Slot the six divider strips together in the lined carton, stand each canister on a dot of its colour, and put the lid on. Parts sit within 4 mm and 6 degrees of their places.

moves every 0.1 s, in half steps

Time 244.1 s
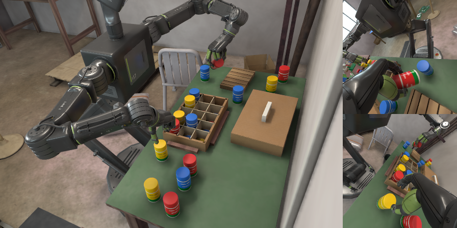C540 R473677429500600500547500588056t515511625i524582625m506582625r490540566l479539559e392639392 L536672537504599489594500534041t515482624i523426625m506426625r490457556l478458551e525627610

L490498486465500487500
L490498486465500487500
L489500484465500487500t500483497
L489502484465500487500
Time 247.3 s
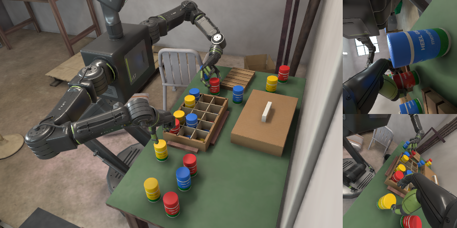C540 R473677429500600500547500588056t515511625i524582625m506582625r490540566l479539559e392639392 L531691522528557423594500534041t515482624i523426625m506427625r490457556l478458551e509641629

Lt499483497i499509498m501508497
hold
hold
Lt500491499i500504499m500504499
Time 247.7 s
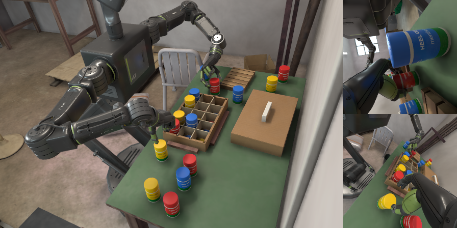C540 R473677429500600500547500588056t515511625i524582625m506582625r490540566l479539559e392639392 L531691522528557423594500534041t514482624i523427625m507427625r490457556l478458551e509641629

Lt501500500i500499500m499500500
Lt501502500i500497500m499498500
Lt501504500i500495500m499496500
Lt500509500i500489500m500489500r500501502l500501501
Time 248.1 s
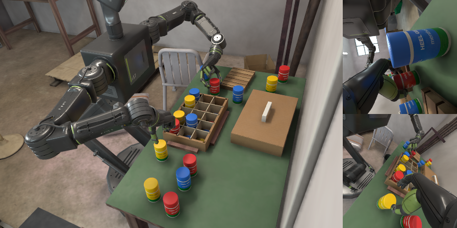C540 R473677429500600500547500588056t515511625i524582625m506582625r490540566l479539559e392639392 L531691522528557423594500534046t515485624i524424625m506424625r490457556l478458551e509641629

Lt500509500r500503503l501502505
Lt500505500i500494500r500502506l500501504
Lr500501504l501502504
Ll500501504
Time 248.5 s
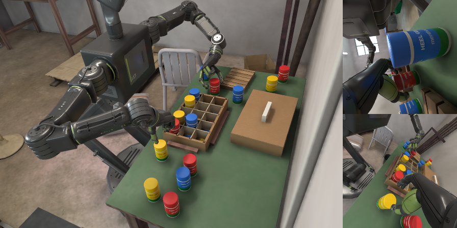C540 R473677429500600500547500588056t515511625i524582625m506582625r490540566l479539559e392639392 L531691522528557423594500534063t515492624i524415625m506415625r490459561l478460555e509641629

L500500500r500500502l501501504
L500494500r500500502l500499503
L500482500r500500502l501500502
L498470501501498502500r500500502l500500501
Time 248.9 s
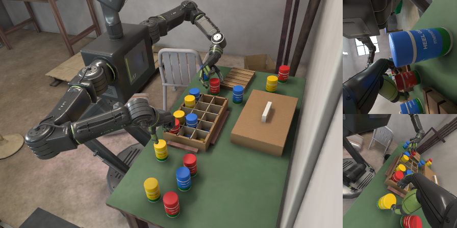C540 R473677429500600500547500588056t515511625i524582625m506582625r490540566l479539559e392639392 L531689522528557423594500534062t515492624i524415625m506415625r490459563l479461559e509641629

L498462501503496503500r500500502
L499464498507490509500r500500502
L499474498510482514500
L499480498513478517500
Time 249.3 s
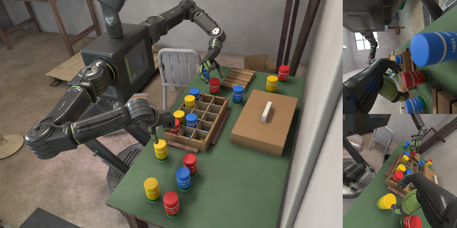C540 R473677429500600500547500588056t515511625i524582625m506582625r490540566l479539559e392639392 L531683522530561427592504540062t515492624i524415625m506415625r490460565l478461559e508640630

L499482496514476519500
L501486496514476521500
L499488496514476521500
L501488496516474520500
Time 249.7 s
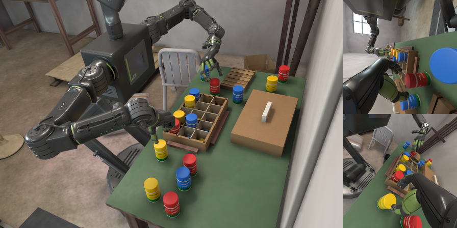C540 R473677429500600500547500588056t515511625i524582625m506582625r490540566l479539559e392639392 L531680522532573440582511556062t515492624i524415625m506415625r490459566l478461559e508638630

L501490496516474520500
L499490496516474520500
L499490496516474520500
L501490498516474520500
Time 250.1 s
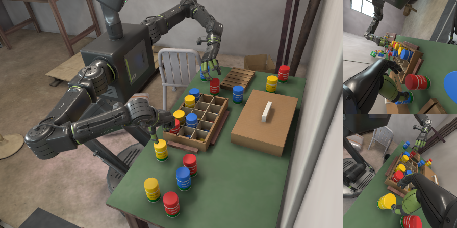C540 R473677429500600500547500588056t515511625i524582625m506582625r490540566l479539559e392639392 L531679521530586458565514575062t515492624i524415625m506415625r490459566l478461559e511636628

L501492498514474521500
L501492496514474521500e514480484
L501492496516474520500
L503492497516474518500
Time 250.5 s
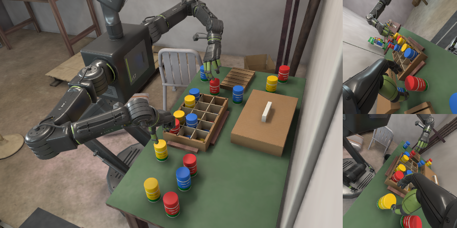C540 R473677429500600500547500588056t515511625i524582625m506582625r490540566l479539559e392639392 L531678521523593472549514586062t515492624i524415625m506415625r490459566l478461559e514632625

L501494498516474520500
L501494498516474520500
L503494497516474520500
L503496497514476519500
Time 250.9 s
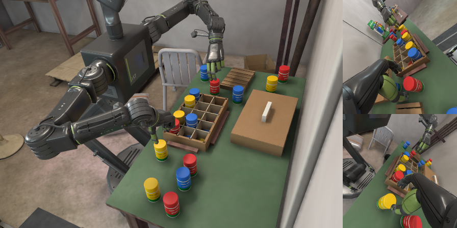C540 R473677429500600500547500588056t515511625i524582625m506582625r490540566l479539559e392639392 L532677521511599490527507596062t515492624i524415625m506415625r490459566l478461559e517629621

L501498498513480517500
L499502498510484514500
L500506500507488509500
L500508500505492505500
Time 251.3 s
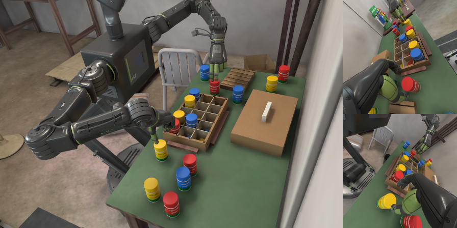C540 R473677429500600500547500588056t515511625i524582625m506582625r490540566l479539559e392639392 L532677521502600498514502599062t515492624i524415625m506415625r490459566l478461559e519627618

L500510500503496503500
L501508502
hold
hold
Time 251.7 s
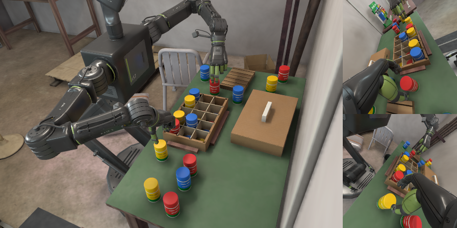C540 R473677429500600500547500588056t515511625i524582625m506582625r490540566l479539559e392639392 L532679521500600500512500599062t515492624i524415625m506415625r490459566l478461559e520627617

hold
L499512502t500497500i500502500m500501500
L499524504499500498500t501492500i500504500m500504500r500500499l501500499
L499530504t500497500i500502500m500502500r499500500l501500500
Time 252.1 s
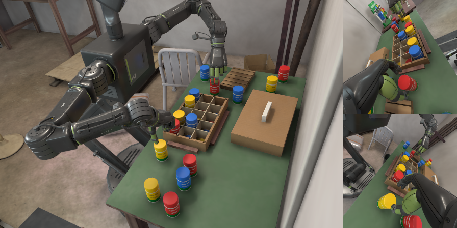C540 R473677429500600500547500588056t515511625i524582625m506582625r490540566l479539559e392639392 L532683521501600499512500599056t515488624i524417625m506417625r490459565l479461559e520628618

L499532502t500501500r500500501
L498526501i500499500m500499500l500500501e502500499
L500516500i500499500
L500506500
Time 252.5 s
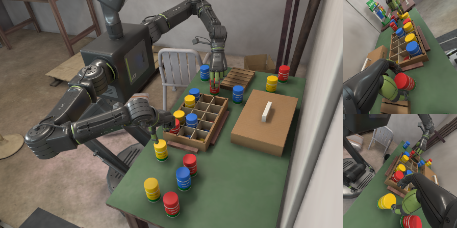C540 R473677429500600500547500588056t515511625i524582625m506582625r490540566l479539559e392639392 L532688521501600499512501599059t515490624i524417625m506416625r490460566l479461560e520629617

hold
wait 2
Rt500499500i500502500m500502500 Lt500495500i500505500m500505500
hold
Lt500495500i500505500m500505500
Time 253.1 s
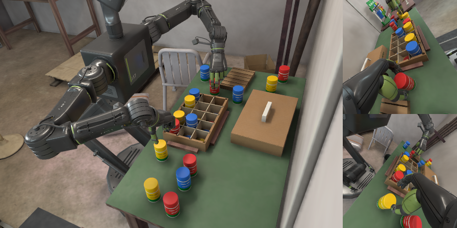C540 R473677429500600500547500588057t515511625i524582625m506583625r490540566l479539559e392639392 L532688521501600499512501599055t515488624i524419625m506419625r490460566l479461560e520629617

Rt500499500 Lt500496500i500505500m500505500
Lt500496500i500505500m500505500
Lt500496500i500505500m500505500
Lt500496500i500501500m500505500
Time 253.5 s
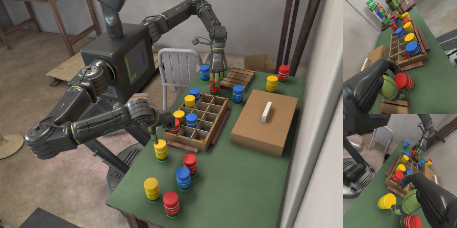C540 R473677429500600500547500588058t515510625i524583625m507584625r490540566l479539559e392639392 L532688521501600499512501599043t515483625i524425625m506425625r490460566l479461560e520629617

Lt500499500m501500500
Lt500493499i500503499m500502499r500500499l500500499
Lt501486497i499507499m500505498r500500497l500500497
Lt501482497i499509499m499508498l501500497
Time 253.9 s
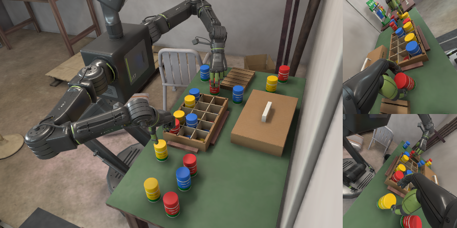C540 R473677429500600500547500588058t515510625i524583625m507584625r490540566l479539559e392639392 L532688521501600499512501599041t515481624i524425625m506426625r490460565l479461558e520629617

Lt501484497r500500497
R495496497500498500500 L498494501t501483497i499510499m500509498r500500497l501499497
R491494492500496500500 L498482501i499510498
R488500489500494500500 L498464499r500500497
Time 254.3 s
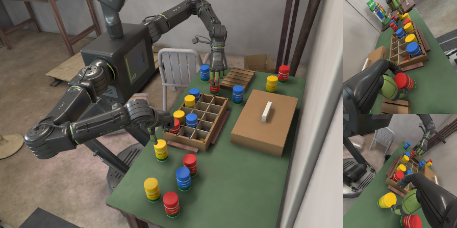C540 R472677428500600500546500589058t515510625i524583625m507584625r490540566l479539559e391639392 L532687521501600499512501599040t515481624i524426626m506426625r490460561l479460555e520629618

R488512489500494500500 L497448497500498500500r500500497l500500498
R490516493500496500500 L490434488500494500500
R495512497 L479422477500490500500r499499497l500500498
R498506501498498501500 L466422462500484500500e507454475
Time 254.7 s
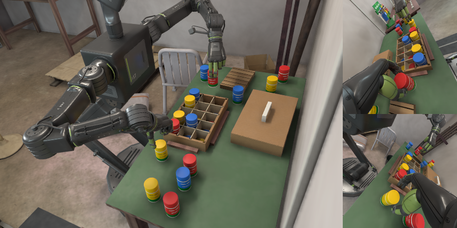C540 R470680426500600500543500590058t515510625i524583625m507584625r490540566l479539559e390639393 L529671518501600499506501600040t515482624i524427625m506427625r490459558l479460553e520625617

R500502500 L453434445500476500500e513440459
R500500500500500500500 L440450430500470500500t502482497r500499498l500499499e517430443
L432466422500466500500e517422422
L429484420501464502500e514422404
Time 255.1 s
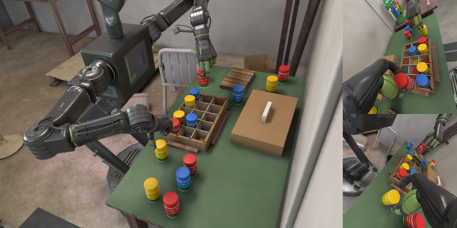C540 R470680426500600500543500590058t515510625i524583625m507584625r490540566l479539559e390640393 L515662502501600500483500599040t515482624i524427625m506427625r490458556l478459552e523610604

L429494418498464501500e507420388
L432498422498466501500r500499499l500499499e499426380
L438500428498468501500e491438380
R499498502 L448502440498472501500e484454394
